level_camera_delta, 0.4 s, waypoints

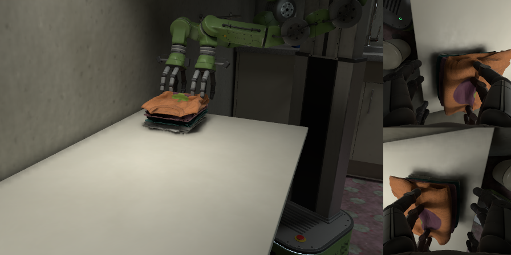R -67 334 1390, -12 94 -32, 33 35 88, 101, tips 19 -58 147, 18 59 146, -18 58 147, -18 -58 147. L 49 334 1346, -9 97 -24, -34 -25 -90, 100, tips 18 58 146, 18 -58 147, -18 -58 147, -18 59 147. Base. Camera 426, 1 33 94, 100 -2 0

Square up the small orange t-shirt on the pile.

R502497505502500499499t500500500i500499500m500500500r500500500 L503497506501500499501t500500500i500499500m500500500r500500500
